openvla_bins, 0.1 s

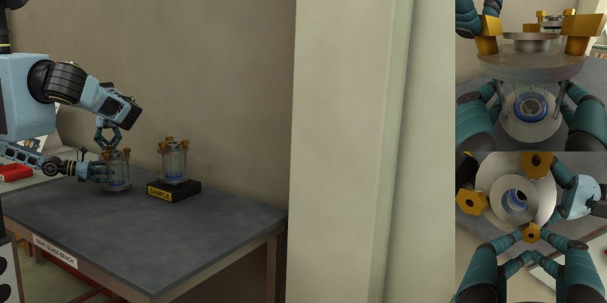R -473 -26 1766, -3 92 40, -98 5 -19, 21, tips 17 -19 130, 19 19 131, -19 5 126, -19 -5 126. L -455 83 1736, 97 12 19, 16 26 -95, 84, tips 19 49 131, 19 -51 132, -19 -51 132, -19 50 132. Base. Camera 617, 0 -96 -27

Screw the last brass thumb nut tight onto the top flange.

128 128 128 128 132 129 15 128 128 128 128 128 128 128 128 128 128 128 128 128 128 128 128 128 128 158 128 128 128 128 128 128 128 128 128 128 128 128 128 128 128
